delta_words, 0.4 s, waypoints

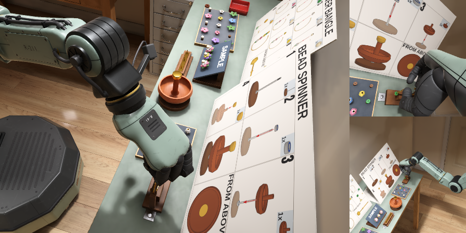R 14 491 249, -1 100 1, 76 1 -65, 3, tips 22 40 129, 24 73 131, 8 52 89, -14 48 80. Camera 598, 6 80 60, 100 -8 0

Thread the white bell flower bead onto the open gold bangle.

R right 22 down 7 away 50 tipnear 2 ccw 3 tipright 5t500500500i500500500m500500500r500500500
